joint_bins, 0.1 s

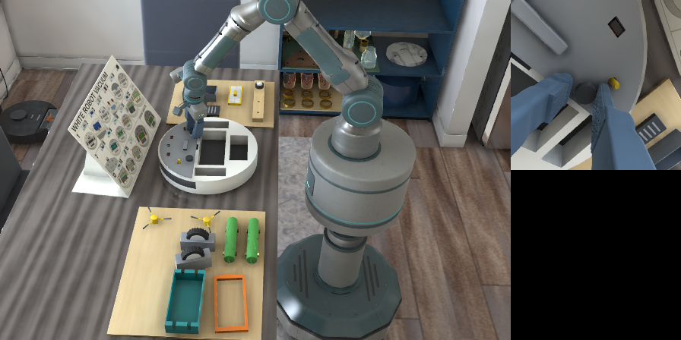R joints 9 37 107 -18 30 155, 563 -124 842, 12 -17 -98, 51 -83 21, 29. Torso joints 129. Base. Camera 337 1475 2103, 0 -74 -67, -100 -2 2

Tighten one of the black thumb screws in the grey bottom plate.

128 128 126 129 131 127 105 128 128 128 128
